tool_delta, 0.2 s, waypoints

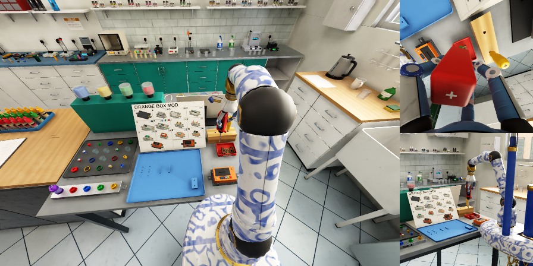R 136 471 520, -2 100 3, 74 -1 68, 28, tips 0 -47 145, 12 2 147, 4 5 143. Base. Camera 717, 0 73 68, 100 0 0

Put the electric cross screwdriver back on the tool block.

R529520501499501535513t500543484i452477448m531474454 B500500500
